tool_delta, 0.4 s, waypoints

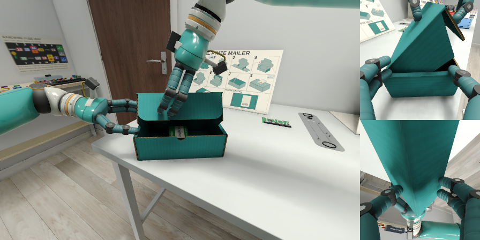R -31 102 300, -44 90 9, 7 13 -99, 55, tips 0 -36 145, 12 37 146, -12 35 147. L -119 164 331, 96 27 6, 3 9 -100, 92, tips 0 55 146, 12 -54 147, -12 -54 146. Base. Head -3 27. Camera 252, 0 45 89, 100 0 0

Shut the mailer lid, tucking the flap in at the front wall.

R512491525501500500499t500501500i500499500m500500500 L493501502499499501501t500501499i500500500m500501501 B500500500 E498498
